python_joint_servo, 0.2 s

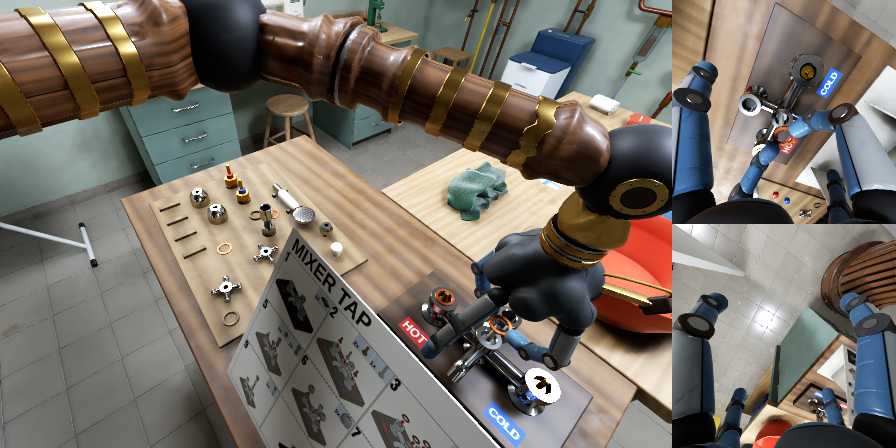R joints -37 104 81 117 74 91 8, 557 -416 323, 0 0 -100, 0 100 0, 195, tips 0 -110 179, 109 0 179, 0 109 179, -109 0 179. L joints 31 89 -96 84 -90 83 -42, 773 136 133, 1 0 -100, -9 -100 0, 27, tips 0 23 163, 121 0 175, 0 -23 163, -121 0 174. Torso joints 356. Base. Camera 439 43 569, 32 62 -71, 91 -41 4
right.servo_j([-0.643, 1.808, 1.414, 2.046, 1.292, 1.597, 0.145])
right.gripper.move(0.195)
right.move_thumb(0.000, -0.110, 0.179)
right.move_index(0.109, 0.000, 0.179)
right.move_middle(0.000, 0.109, 0.179)
right.move_ring(-0.109, 0.000, 0.179)
left.servo_j([0.545, 1.562, -1.682, 1.466, -1.577, 1.451, -0.741])
left.gripper.move(0.027)
left.move_thumb(0.000, 0.023, 0.163)
left.move_index(0.121, 0.000, 0.175)
left.move_middle(0.000, -0.023, 0.163)
left.move_ring(-0.121, 0.000, 0.174)
torso.move(0.356)
base.move(0.000, 0.000, 0.000)

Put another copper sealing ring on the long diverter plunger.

left.servo_j([0.542, 1.548, -1.693, 1.451, -1.587, 1.438, -0.750])
left.gripper.move(0.011)
left.move_thumb(0.000, 0.019, 0.161)
left.move_index(0.121, 0.000, 0.174)
left.move_middle(0.000, -0.017, 0.160)
left.move_ring(-0.122, 0.000, 0.174)
